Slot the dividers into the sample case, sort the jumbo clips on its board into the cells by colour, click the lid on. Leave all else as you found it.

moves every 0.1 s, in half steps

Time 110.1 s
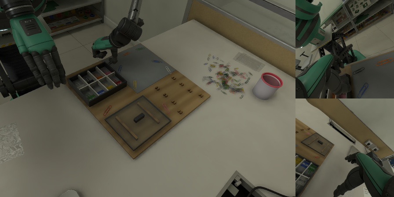C549 R447600356500600500565500424096t515488623i521606624m504606625r487607622l472604602e367557318 L474640421496600501584504446017t517476607i517431608m506456574r490460566l478461559e500562479

L532532551501556498500e503492490
L521534534501538498500
L511528517501520498500
L503518506
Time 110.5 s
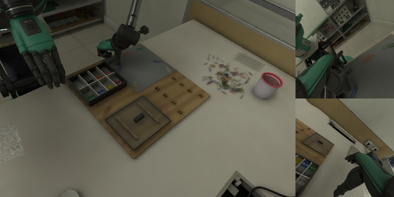C549 R447600356500600500565500424096t515488623i521606624m504606625r487607622l472604602e367557318 L478647427497600502570504429017t517476607i517431608m506456574r490460566l478460559e500561477

L500508500
hold
L500500500
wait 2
L500508500t501495499i501505500
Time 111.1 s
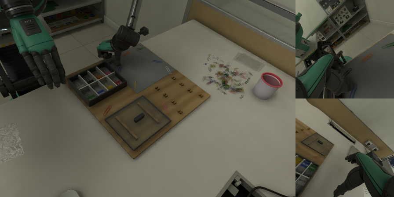C549 R447600356500600500565500424096t515488623i521606624m504606625r487607622l472604602e367557318 L478647427497600502570504429017t517476607i517431608m506456574r490460566l478460559e500561477

L497516501
L497516501t501495500i501505500
L499510502i500505500
L500506500i500505500
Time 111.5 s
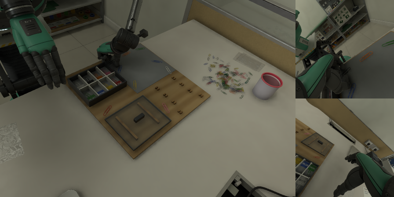C549 R447600356500600500565500424096t515488623i521606624m504606625r487607622l472604602e367557318 L478650426497600502570504429009t518470606i518437608m506456574r490460566l478460559e501561475

Lt500499500i500505500
Lt500497500i501505500
Li501505500
Lt500496501
